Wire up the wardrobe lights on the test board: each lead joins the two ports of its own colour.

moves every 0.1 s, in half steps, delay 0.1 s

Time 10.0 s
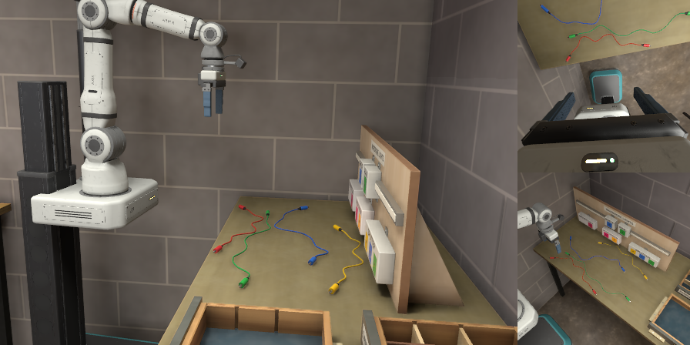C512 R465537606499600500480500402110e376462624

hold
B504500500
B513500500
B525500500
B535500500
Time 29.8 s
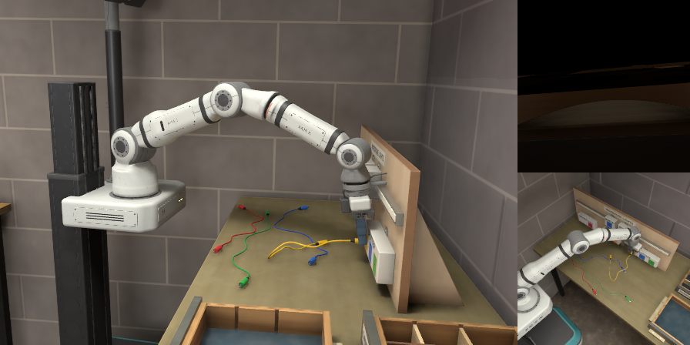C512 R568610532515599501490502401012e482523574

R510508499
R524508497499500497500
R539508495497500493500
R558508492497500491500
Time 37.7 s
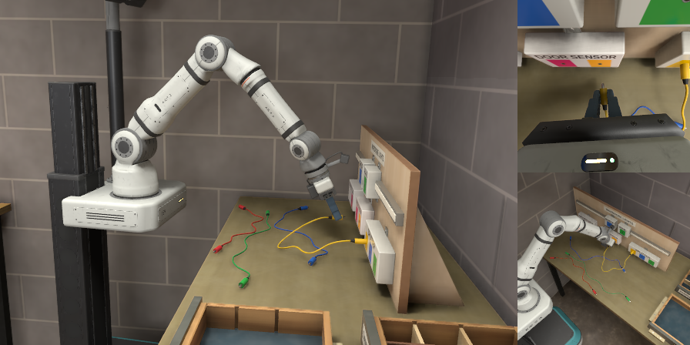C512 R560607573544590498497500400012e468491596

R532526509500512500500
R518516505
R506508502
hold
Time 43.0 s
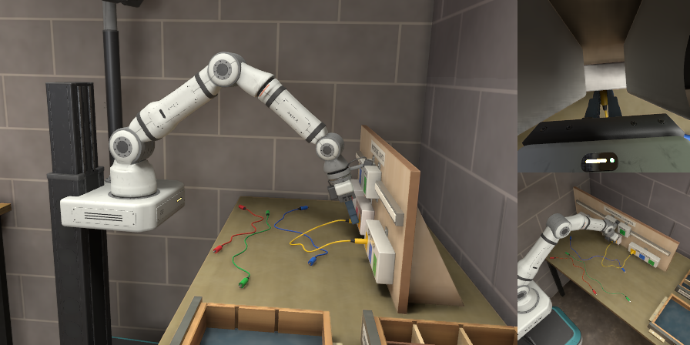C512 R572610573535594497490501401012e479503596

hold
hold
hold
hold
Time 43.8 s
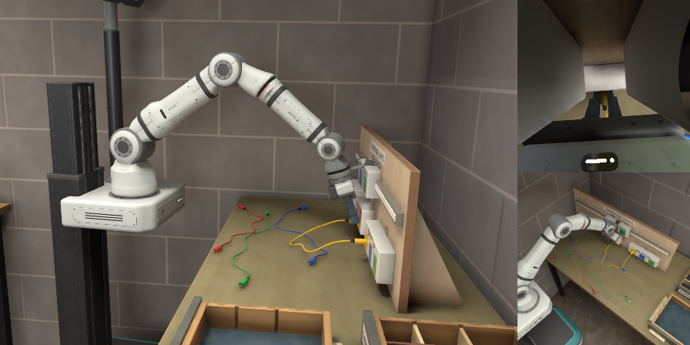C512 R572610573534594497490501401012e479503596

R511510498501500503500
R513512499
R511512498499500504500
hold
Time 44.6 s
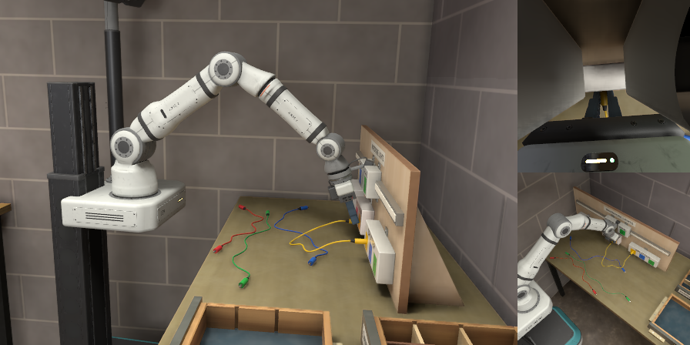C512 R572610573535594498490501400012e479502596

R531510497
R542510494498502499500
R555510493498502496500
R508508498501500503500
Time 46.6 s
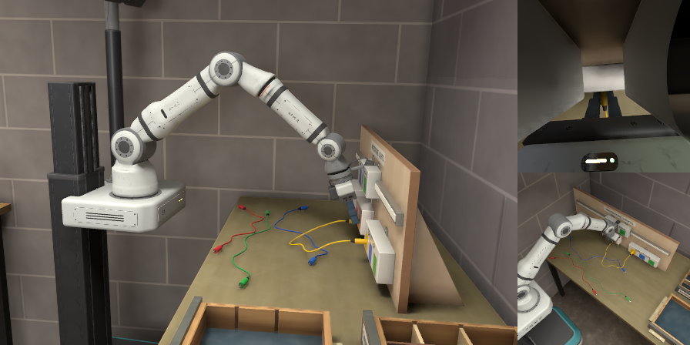C512 R572610573535594499491502400012e479502596

R508510498501500503500
R507510493
R507510490501500503487
hold
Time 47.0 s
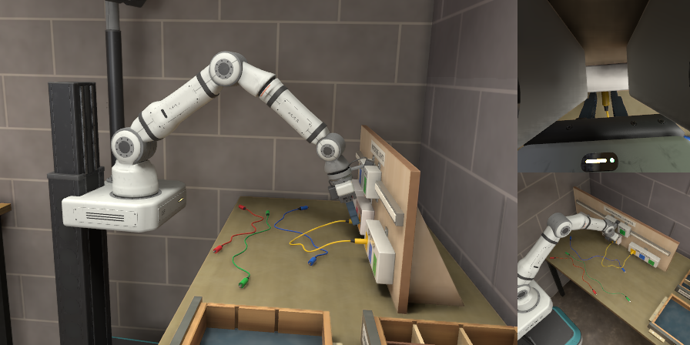C512 R572610574535594499491502400025e479502596

hold
hold
R507506500499500502513
hold
hold
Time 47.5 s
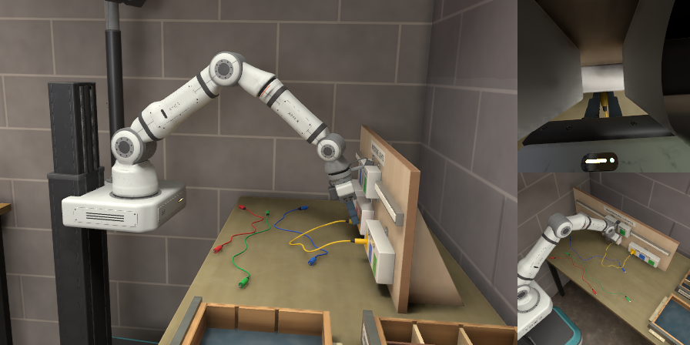C512 R572610573535594499491502400013e479502596

hold
hold
hold
R504504493
R497500493
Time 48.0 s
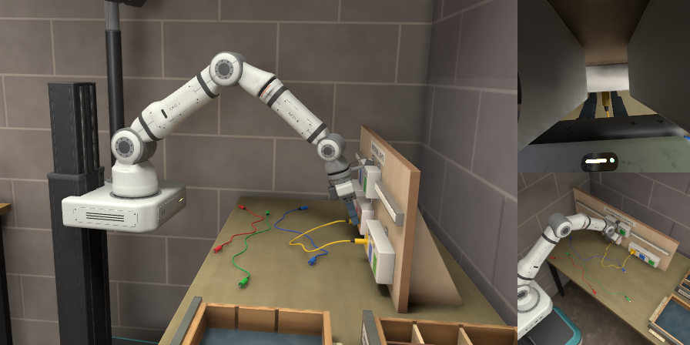C512 R572610574535594499491502400025e479502596

R489494495
R482488498
R481484504
R489490502
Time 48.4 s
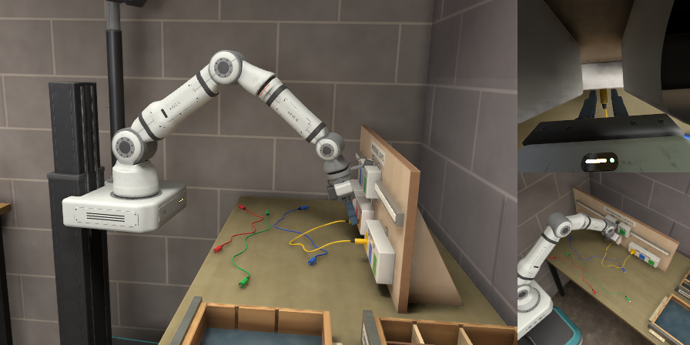C512 R571609573535594499491502400026e477500596

hold
hold
hold
R497496501
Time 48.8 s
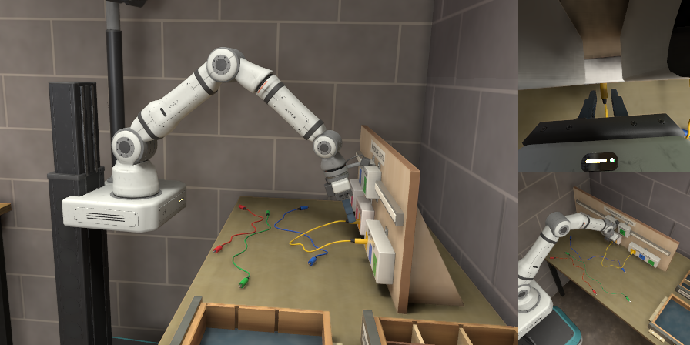C512 R569608574534594499491502400026e476499596

R490478501500504500500
R477454502500510500500
R458434501500518500500
R441428499501528498500
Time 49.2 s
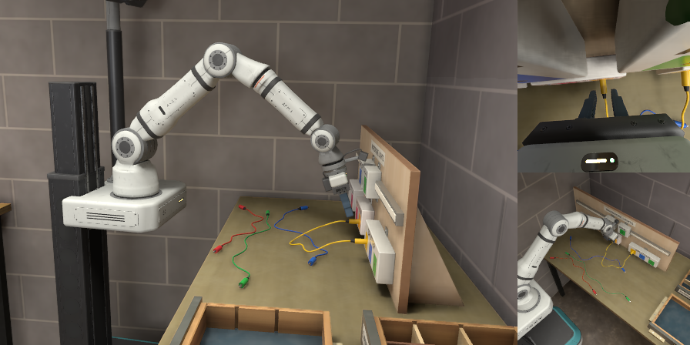C512 R566602574534594497486502401026e474495597

R420432495499540497500
R402442493498550499500
R387460490498558499500
R381474488498562499500
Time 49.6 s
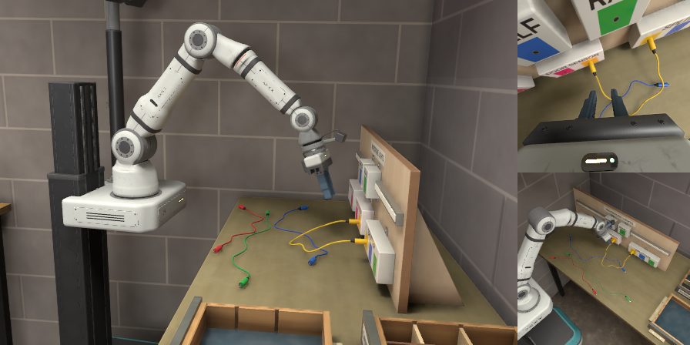C512 R550589572533593487459502409026e459482601

R377488483498566499500
R377494479498566499503
R378502475497566501500
R378508470497566501500
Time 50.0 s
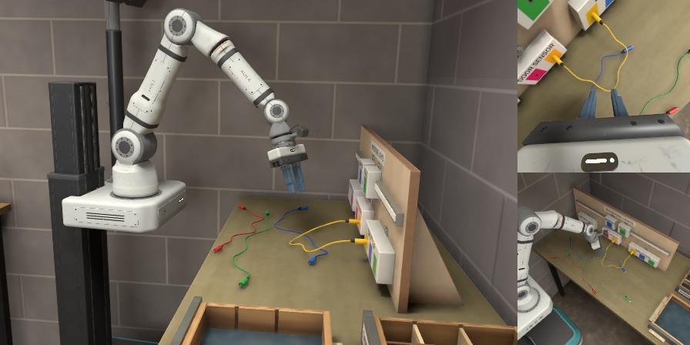C512 R525587568526592472423502436029e444472606

R380514464497568501500
R381520460497568501500
R383528456497568501500
R387532454496566502500
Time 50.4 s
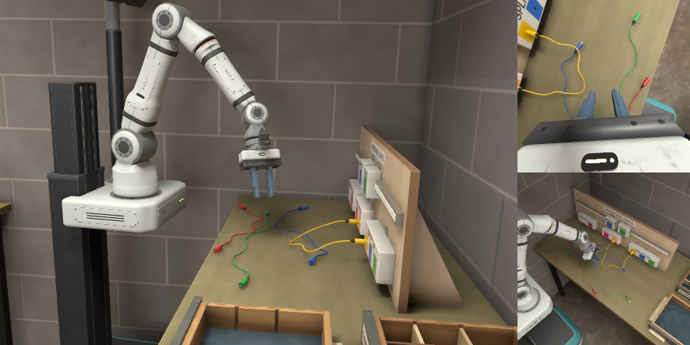C512 R502590561510592462403501476029e436468606

R391540455498564503500
R396546458498562503500
R414558467499554502500
R437562475497544501500
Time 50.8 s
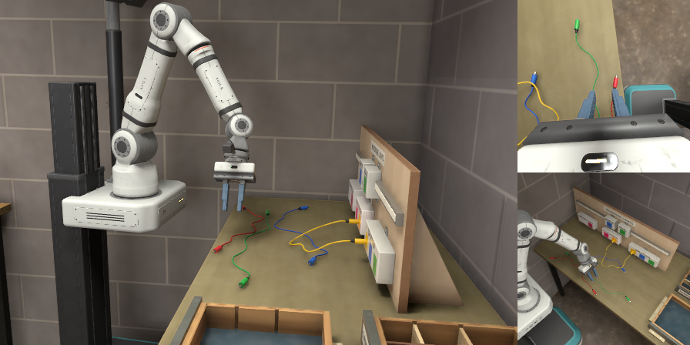C512 R480598552492591460402500520029e435469602

R466560487497528501500
R484548495499516502500
R496528499
R500512500500502500500
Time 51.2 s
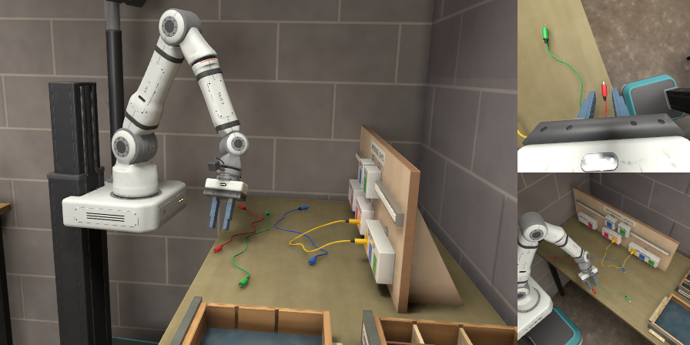C512 R474609549484591461407500537029e443474595

hold
hold
R500498500
R498510496
R495528489500502500500
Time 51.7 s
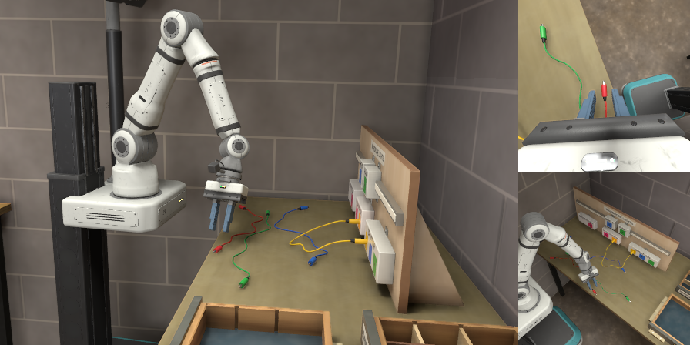C512 R474610549484591461407500537029e444474594

R493548486
R496556488
R496552495
R498540499
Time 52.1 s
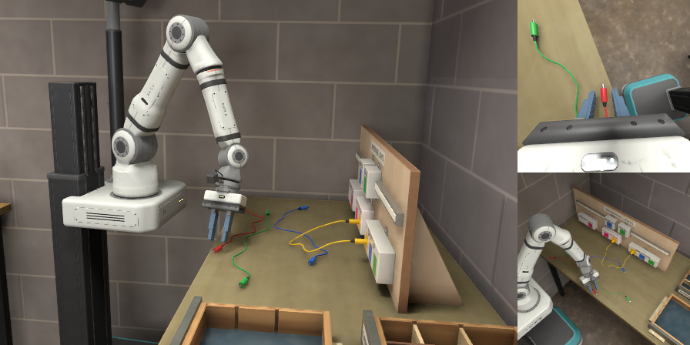C512 R473618547484591461408500538029e450479590

R500524500
hold
R500506500
hold
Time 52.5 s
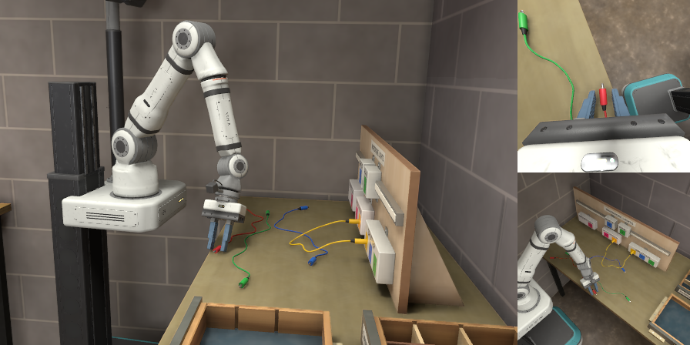C512 R473623547484591461408500538029e454482587

hold
R500502500500500500471
R500500500
hold
hold
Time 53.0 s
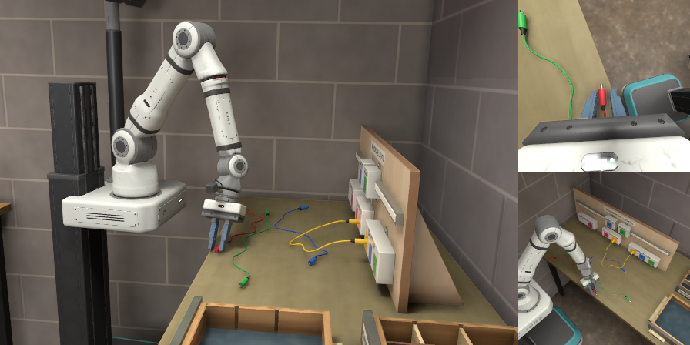C512 R472623547483590461408499538017e454482587

hold
hold
hold
hold
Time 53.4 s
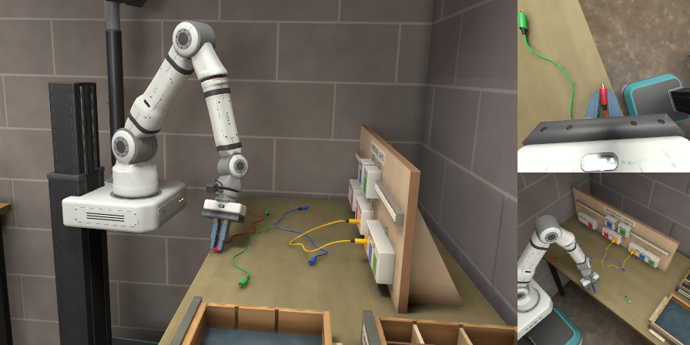C512 R473623547483590461408500538012e454482587

R504476501501496498500
R512452503501490498500
R536438514503476499500
R566444527506462499500
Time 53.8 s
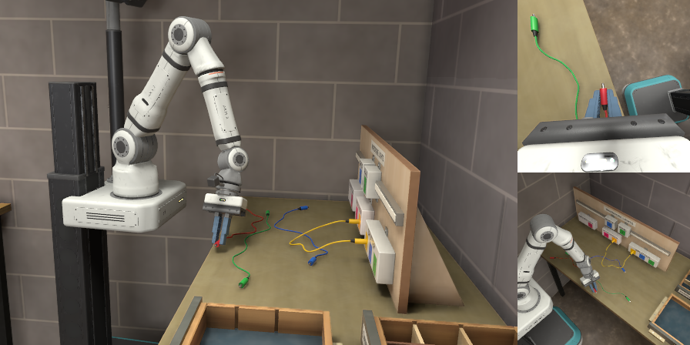C512 R474617547486591461406500534012e450479590

R596468537508448498500
R610490544510438499500
R615506547509434501500
R618510549509434501500
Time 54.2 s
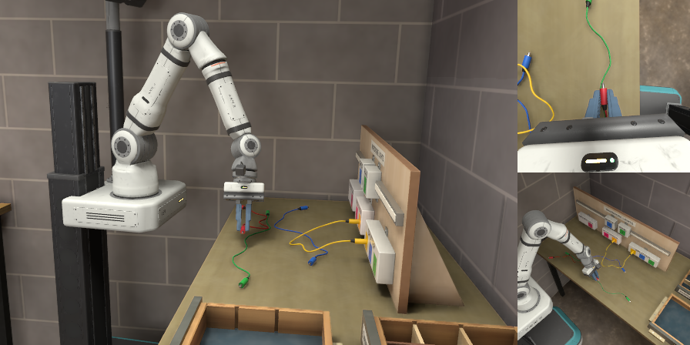C512 R493611555500593463400499497012e449476596

R615508552507434500500
R612502552506434499500
R611494554501434498500
R609490553498434499500
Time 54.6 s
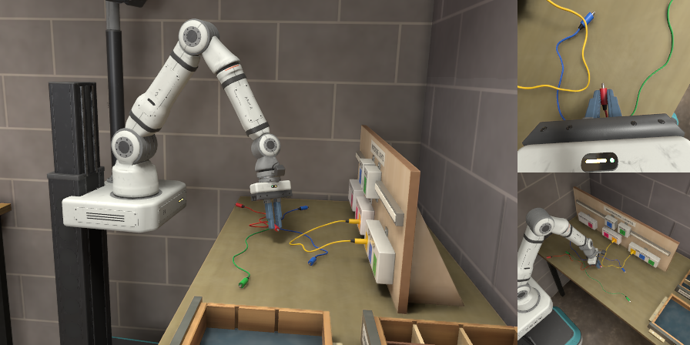C512 R516612566515594471411500454012e456480600

R608484554497434498500
R607478556498434496500
R603474558497434493500
R601474557496434492500
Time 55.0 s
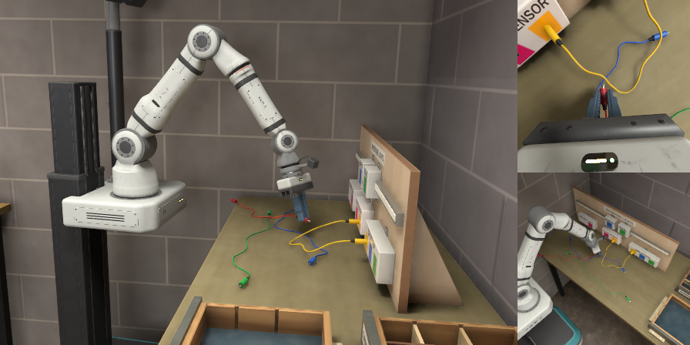C512 R537609578528594479441500420012e461483604

R598480555496438492500
R593488552496446492500
R581500544498456492500
R566510534499468494500
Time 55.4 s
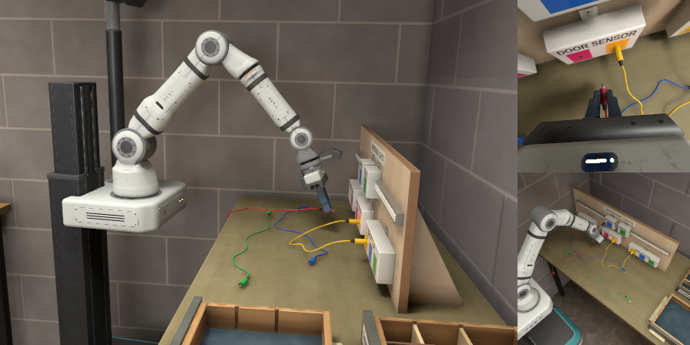C512 R556606589539592490477499403012e466486607

R549518523501480496500
R537522517499488497500
R518516509
hold
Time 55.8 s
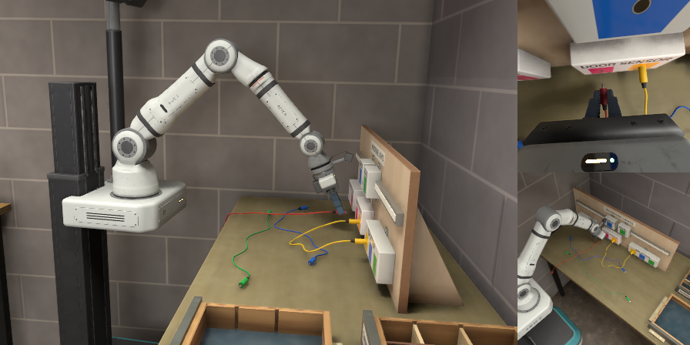C512 R566609594542591496490500401012e473492607

R500498500
hold
hold
R509500497
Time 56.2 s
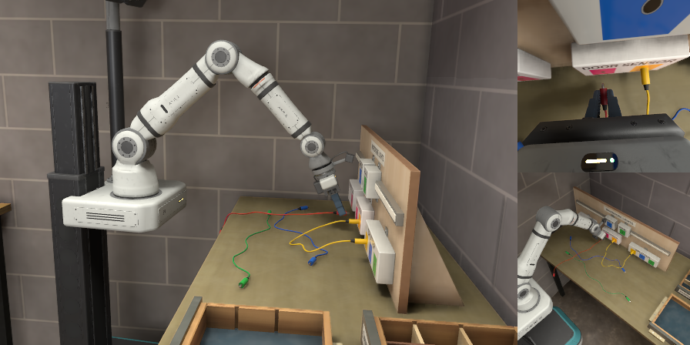C512 R566610594542591496490500401012e474493607

R519500493
R523502494
R520502494
R517500497
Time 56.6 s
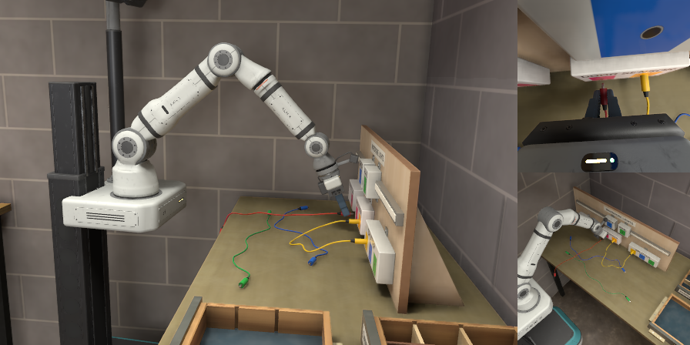C512 R570610593542591496490500401012e475495607

R514498497
R513498499
R513500499500500500500
hold
